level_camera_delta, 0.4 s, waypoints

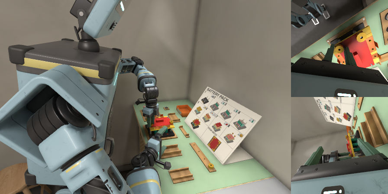R 94 505 635, 54 0 84, 1 100 -1, 110. L 33 536 818, 1 100 0, 54 0 84, 32. Base. Camera 633, 0 40 92, 100 0 0

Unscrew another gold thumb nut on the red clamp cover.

R500499500500500500500 L500499499500536500483 B500500500
